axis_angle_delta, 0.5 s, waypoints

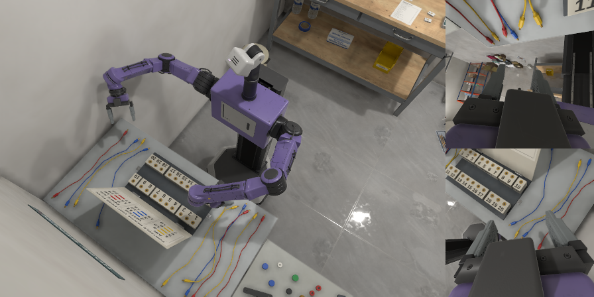R 447 -469 1115, 47 49 -73, 72 -69 1, 94. L 430 165 1000, -54 42 -73, -55 -83 -6, 54. Base. Camera 829 405 2477, -36 -25 -90, -59 81 1

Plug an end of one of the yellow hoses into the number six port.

right position: 0.0 0.0 0.0; rotation: 0.38 0.92 0.03 0.2
left position: 0.5 1.8 -7.6; rotation: 0.19 0.91 -0.37 9.8
base: 0.0 0.0 0.0
